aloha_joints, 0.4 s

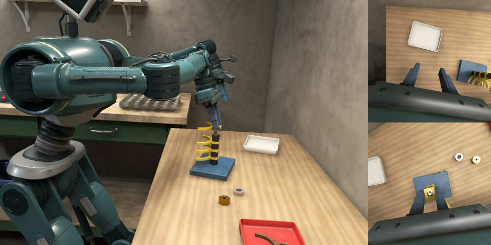R joints 93 0 -86 84 -106 94 90, 477 77 159, 32 -4 -95, -13 -99 -1, 25. L joints 75 71 -59 112 -102 85 31, 487 340 194, 43 -6 -90, -12 -99 0, 48. Torso joints 388. Base. Camera 539 -948 441, -16 95 -27, 98 17 4
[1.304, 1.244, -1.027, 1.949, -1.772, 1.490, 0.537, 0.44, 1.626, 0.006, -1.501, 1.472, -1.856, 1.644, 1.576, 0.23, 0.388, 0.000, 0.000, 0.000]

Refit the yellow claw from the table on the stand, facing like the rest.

[1.304, 1.244, -1.027, 1.949, -1.772, 1.490, 0.537, 0.44, 1.594, 0.010, -1.528, 1.484, -1.885, 1.616, 1.590, 0.00, 0.388, 0.000, 0.000, 0.000]
